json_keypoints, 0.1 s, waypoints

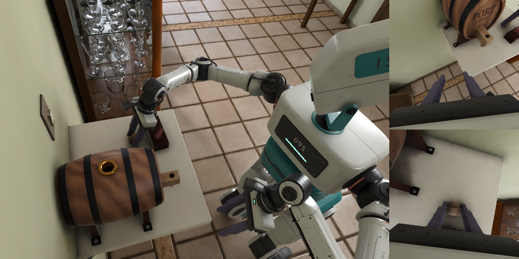R 550 -397 29, 34 -2 -94, -7 -100 0, 45. L 455 69 154, 43 -24 -87, -49 -87 0, 58. Base. Camera 747 251 964, -37 -49 -79, -87 49 10
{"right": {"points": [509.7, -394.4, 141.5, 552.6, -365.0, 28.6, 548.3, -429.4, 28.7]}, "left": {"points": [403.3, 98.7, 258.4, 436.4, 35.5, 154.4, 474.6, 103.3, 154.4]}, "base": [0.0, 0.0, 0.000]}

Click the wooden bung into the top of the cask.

{"right": {"points": [518.8, -394.6, 141.2, 562.8, -358.4, 28.6, 557.6, -436.7, 28.7]}, "left": {"points": [403.5, 98.9, 257.6, 436.7, 34.5, 154.3, 475.0, 102.3, 153.7]}, "base": [-0.3, 0.0, 0.000]}
